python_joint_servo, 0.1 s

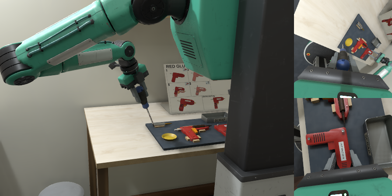R joints 3 12 9 89 37 -98 83, 478 -309 29, 0 43 -90, 100 1 0, 45. L joints 27 61 -54 136 57 -69 89, 380 184 237, 16 -39 -91, 38 -82 42, 32. Torso joints 817. Base. Camera -686 461 562, 92 -26 -29, -27 -96 1
right.servo_j([0.055, 0.217, 0.152, 1.560, 0.648, -1.704, 1.455])
right.gripper.move(0.045)
left.servo_j([0.467, 1.065, -0.946, 2.379, 0.991, -1.196, 1.561])
left.gripper.move(0.032)
torso.move(0.817)
base.move(0.000, 0.000, 0.000)

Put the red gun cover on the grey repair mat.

right.servo_j([0.054, 0.215, 0.149, 1.553, 0.644, -1.695, 1.452])
right.gripper.move(0.036)
left.servo_j([0.469, 1.063, -0.946, 2.378, 0.994, -1.197, 1.561])
left.gripper.move(0.000)
